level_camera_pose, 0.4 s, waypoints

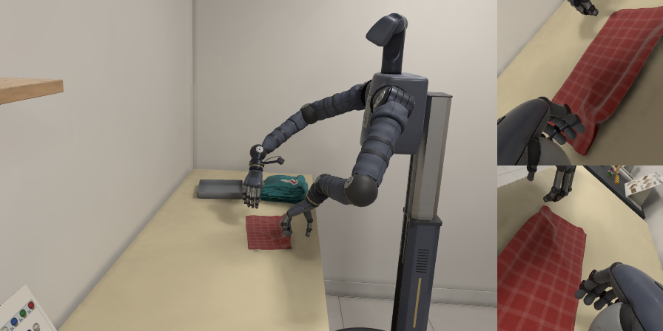R 50 645 1917, 0 100 -3, -16 -3 -99, 52, tips 15 13 124, 21 80 126, 4 80 125, -13 81 122, -27 83 109. L 202 666 1653, 6 100 -3, 91 -7 -40, 51, tips 15 -14 124, 21 -80 125, 4 -80 125, -13 -81 122, -27 -82 110. Base. Camera 726, 1 24 97, 100 -3 0
R513661729500600497484497401052t500500500i500500500m500500500r500500500l500500500 L550666663506600497591493460051t500500500i500500500m500500500r500500500l500500500 B500500500

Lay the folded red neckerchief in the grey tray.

L551659668501600499563499422052
